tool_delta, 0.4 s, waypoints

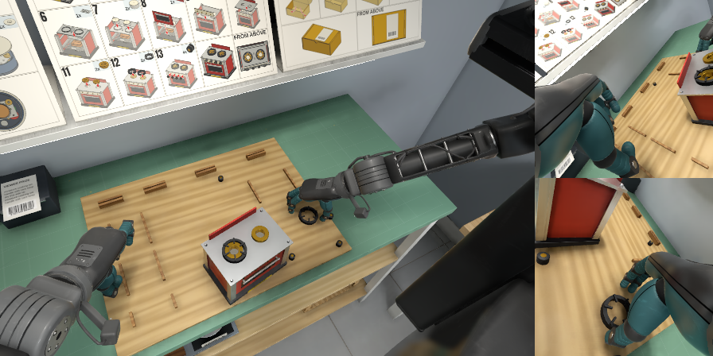R 174 769 490, -3 100 1, -95 -3 30, 69, tips 15 5 125, 24 89 126, 7 89 126, -10 40 66. L -199 587 256, 3 96 26, -11 26 -96, 32, tips 15 -14 108, 15 -79 109, 6 -43 74, -10 -40 66. Base. Camera 798, 7 79 61, 100 -9 0

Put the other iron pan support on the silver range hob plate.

R500500506500500500501t500500500i500500500m500500500r500500499 L500500500500500500501t500500500i500500500m500500499r500500500 B499500500
